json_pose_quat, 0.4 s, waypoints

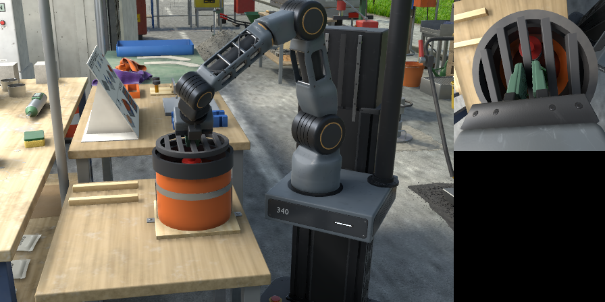R 292 -268 232, -46 -35 -81, -60 80 0, 13. Base. Camera 1423 443 668, -83 -45 -33, -47 88 0
{"arm": {"position": [0.292, -0.268, 0.232], "rotation": [0.289, 0.305, -0.902, 0.095], "gripper": 0.013}, "base": [0.000, 0.000, 0.000]}

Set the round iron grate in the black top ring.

{"arm": {"position": [0.290, -0.268, 0.220], "gripper": 0.000}}
